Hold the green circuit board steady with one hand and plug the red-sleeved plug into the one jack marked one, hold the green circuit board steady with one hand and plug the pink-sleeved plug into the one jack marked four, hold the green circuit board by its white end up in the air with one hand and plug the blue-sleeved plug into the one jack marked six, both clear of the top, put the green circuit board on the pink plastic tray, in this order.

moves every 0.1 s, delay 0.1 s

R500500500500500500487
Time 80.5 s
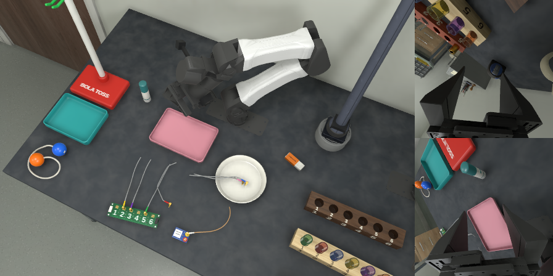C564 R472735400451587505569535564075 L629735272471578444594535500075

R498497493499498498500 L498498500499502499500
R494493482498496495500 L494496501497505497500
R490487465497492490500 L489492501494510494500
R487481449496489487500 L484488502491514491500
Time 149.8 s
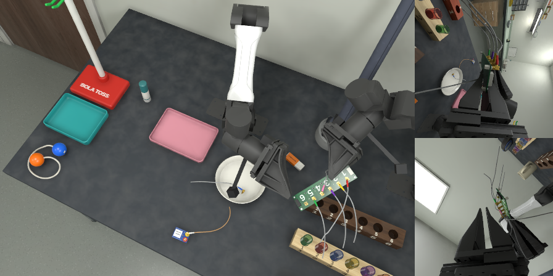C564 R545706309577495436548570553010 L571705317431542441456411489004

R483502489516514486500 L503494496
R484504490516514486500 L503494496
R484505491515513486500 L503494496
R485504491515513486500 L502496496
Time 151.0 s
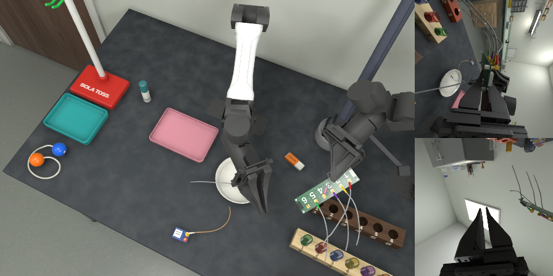C564 R531714301540508409591505541010 L572704315431541440457411488004

R492511498514514484500 L502497497
R492511498514514484500 L502496497500500502500
R493510498514514484500 L502496498
R494510498513514484500 L502496499500500502500
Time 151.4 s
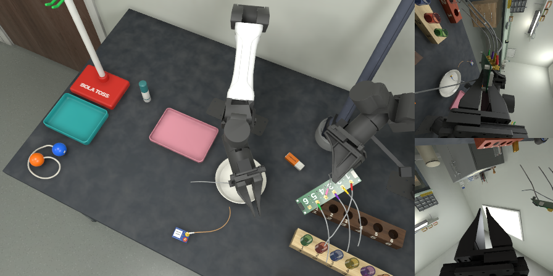C564 R528719301528517406595482525010 L572704314431541440458410488004

R495510500513514484500 L502496499
R495512501513514484500 L503497498500500502500
R495512501513515484500 L503497498500501502500
R496512502513515484500 L503496500
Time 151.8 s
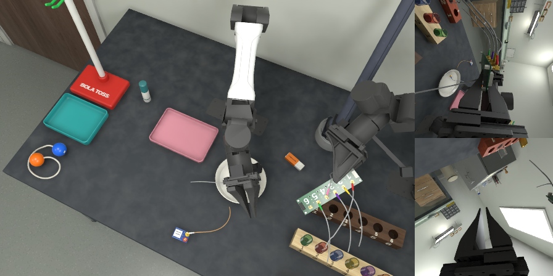C564 R526723301516528405592462505010 L573703314431540440458410488004

R496513503513515485500 L502495500500501503500
R496513504513515485500 L502496500
R496513504513516485500 L502497500
R497512505513516485500 L502496500
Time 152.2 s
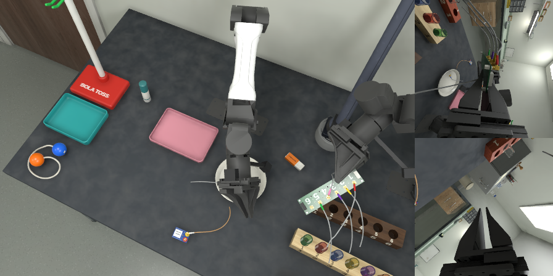C564 R524728303506540408583447482010 L573703314430540441459409488004

R497512506513516486500 L503496501
R497512508513517486500 L503495501
R497513509512517486500 L503495501499501502500
R497513510512517486500 L504495500
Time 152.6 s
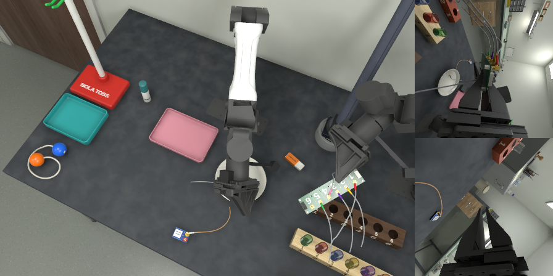C564 R523732305497553415567438459010 L573702315429539442460409488004

R498513511512517486500 L504495500
R498511512512517487500 L504495500
R499511513513518487500 L504496500
R499511513513518488500 L505496500
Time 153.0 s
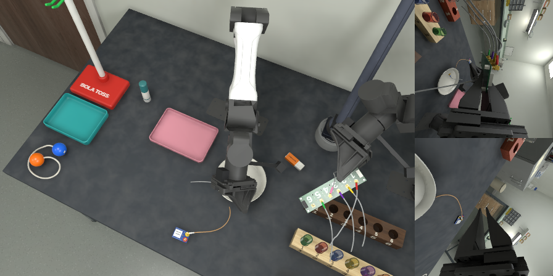C564 R522737309490565425546436439010 L574702315428539442460409488004

R499512514513518488500
R499512516513518488500 L505496499
R500511518513518488500
R500510519513518489500 L505495499498499501500
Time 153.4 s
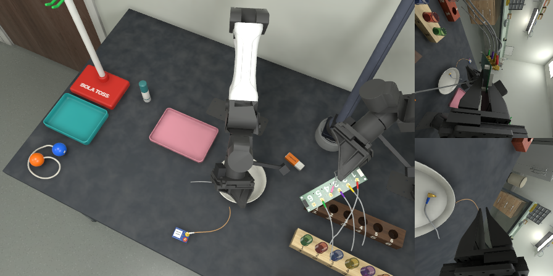C564 R521742315486577438523442422010 L575701315428539442460409489004

R500509520513518489500 L505495499
R501508521513518489500 L505495499
R501507522513518489500 L505496499499500501500
R502506523513519489500 L505496499
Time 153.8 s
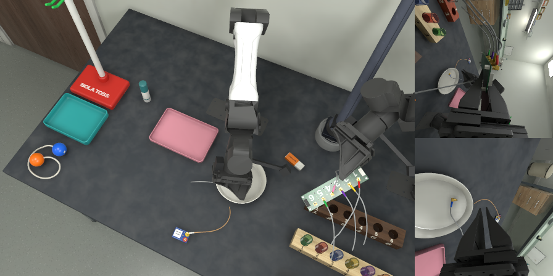C564 R522746322486588454498453412010 L575701315428538442461409489004

R502507523513519489500 L505495499
R502514523513519490500 L505496499
R502520520512517491500 L505497499
R502525514508512493500 L504496499
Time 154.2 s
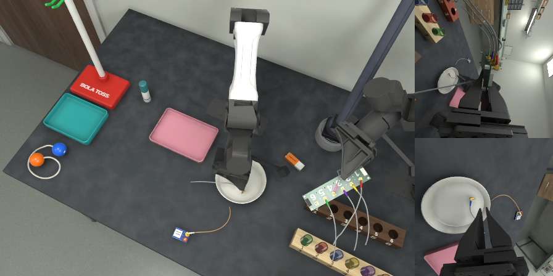C564 R522749330489595470474469409010 L576700315427538443461409489004

R501527510 L504496499498499501500
R501520506
R500511502502502499500
hold
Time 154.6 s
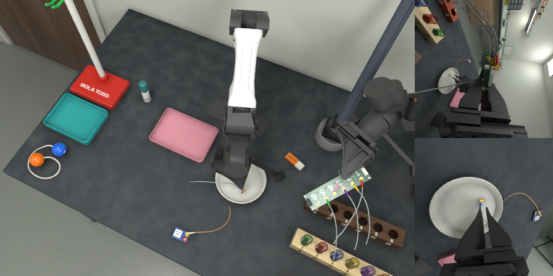C564 R523756333492597478464476410010 L576700316427537442461409490004

hold
R499508501500507499505
R499512502500512500500
R498517503501513500500
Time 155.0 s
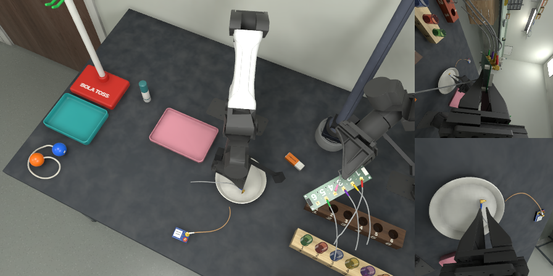C564 R523757333492597478462477411010 L576700316427537442461409490004

R499518502
R500514501501504500500
hold
hold
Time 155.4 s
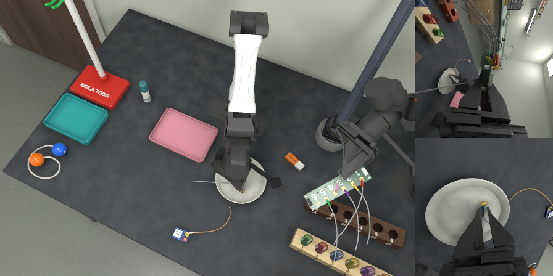C564 R522761334490597480452477415015 L576700316427537442461409490004

hold
R500507500500501500485
R500510500
R500510501
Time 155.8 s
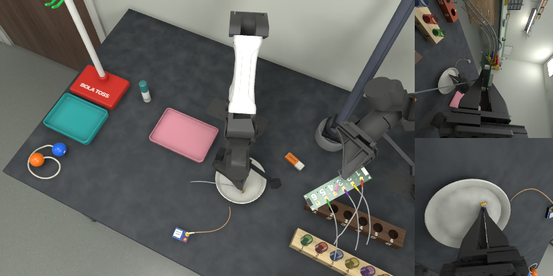C564 R522762334490597479451477416003 L576700316427537442461409490004

hold
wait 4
R500500504
R500489503501500501500
R500474498498497502500
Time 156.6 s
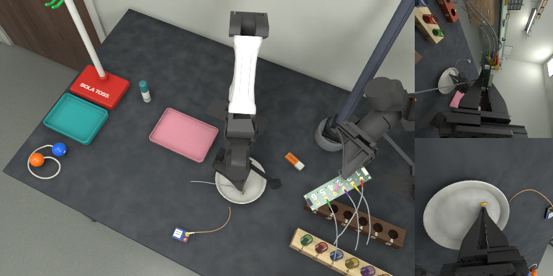C564 R522762333490597478451476416003 L576700316427537442461409490004

R499461488494493504500
R497460478489488508500 L502496498
R495469474487485510500 L502496497
R493481476487483512500 L502496497499499500500
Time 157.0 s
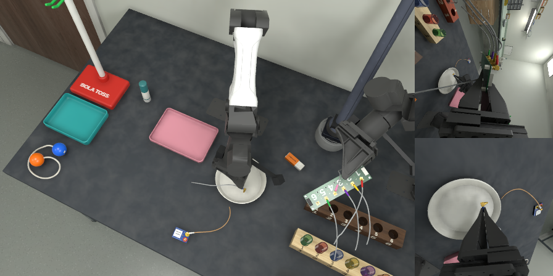C564 R522753331488596474458471414003 L576700316427537442461409490004

R493485475487482513500 L502496497
R492485473486481513500 L502496497500499500500
R492485474486482513500 L501495496
R492484475486483514500 L501494496501499500500
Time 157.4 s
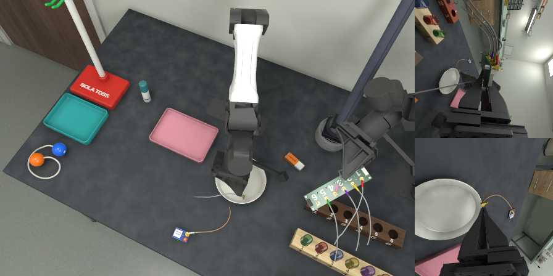C564 R520748323482589459481456412003 L577700315428538442460409490004

R491485477486483514500
R490487479488484515500 L500493497501500500500
R491488481488484515500 L499494497
R493488482488484515500 L499494497
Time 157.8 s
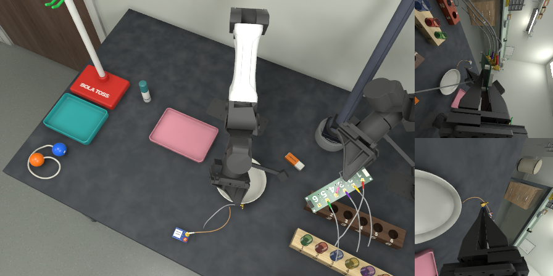C564 R518743315479578441507441419003 L577700314429539442458410490004

R493488483488484515500 L500494497500499500500
R494486483488484515500 L500493497
R494484483488484515500
R495483484488484516500 L499495498500500500500
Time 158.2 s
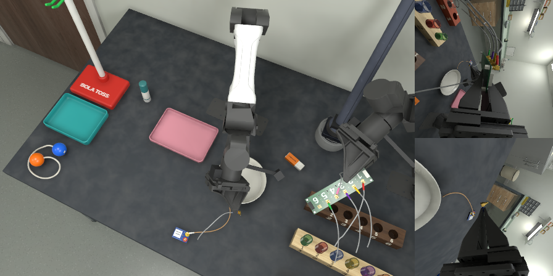C564 R516739309479566428532435431003 L577700313430540441458410489004

R496483485488485516500 L499496498500500499500
R497484486488485516500
R498483486488485516500 L498496498500499499500
R498483487487485516500
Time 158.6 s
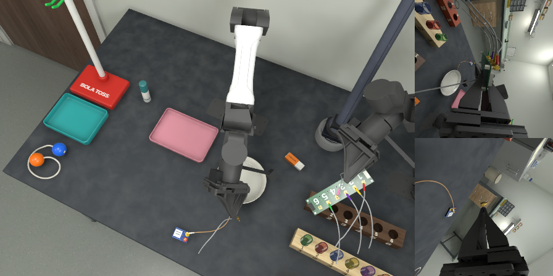C564 R514734303483552417555435448003 L577699313430541441457411489004

R499483488487486517500 L498496498500500499500
R499485490488486517500 L499496499500500499500
R500485491488486517500 L499496499
R500485491488487517500
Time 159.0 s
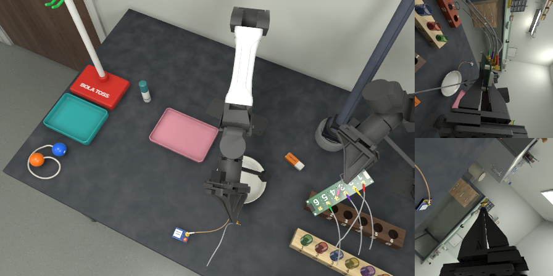C564 R514727299489537408575441468003 L577699312431542441455411489004

R501485492488487518500 L498496499500499499500
R501486493489487518500
R502487494489487518500
R503488494489488518500 L499497499500500500500
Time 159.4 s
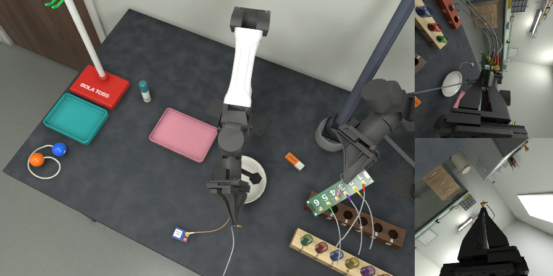C564 R515721296498522402589455488003 L577699312432543441454412489004

R505489495488488518500 L499497499500500500500
R506488496488488518500 L499497499499500499500
R507487498488488518500
R508486499487488518500
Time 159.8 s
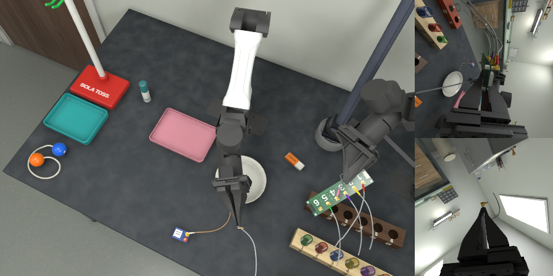C564 R516716294509509401596475507003 L577699312432543441453412489004

R509487500487488517500 L499496500499499499500
R509488500487489517500
R510489501487489518500 L498496500499499499500
R511489502487489518500 L499496499
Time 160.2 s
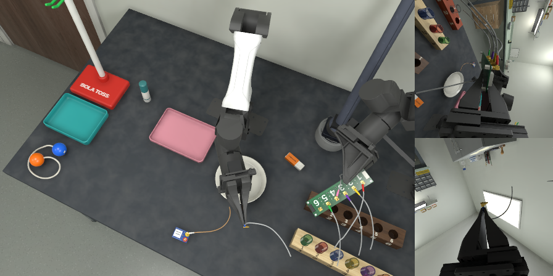C564 R520710294523497403597497523003 L577700313433544441451413490004

R512489503487489518500 L499496499499499500500
R513489503487489517500 L499496500498499500500
R514490504486489517500 L500496499498499500500
R515491505486489517500 L500495499498499500500
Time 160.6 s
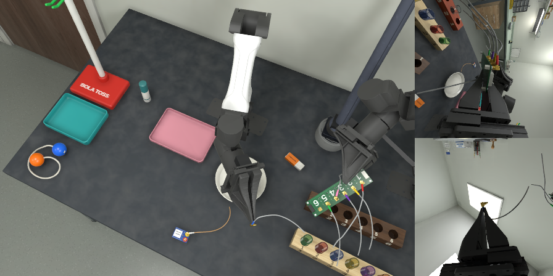C564 R524705294537489408592521534003 L577700313433545440450414491004

R516491506486489517500 L500495500
R516491507486489517500 L499495500498499500500
R518492508486488517500 L499495501498499500500
R520493509485488516500 L499495501497500500500
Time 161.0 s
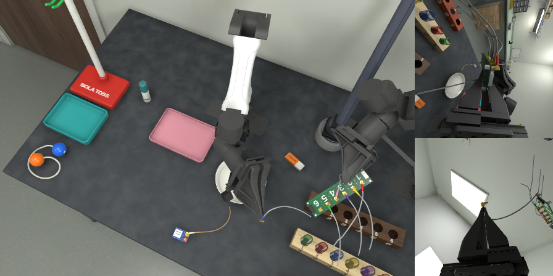C564 R529701296551482416580544539003 L577700313434545440450414491004

R521493510485488516500 L499495502
R522493511485488516500
R522494512485488516500 L499496502497499500500
R523496513485487515500 L499495502
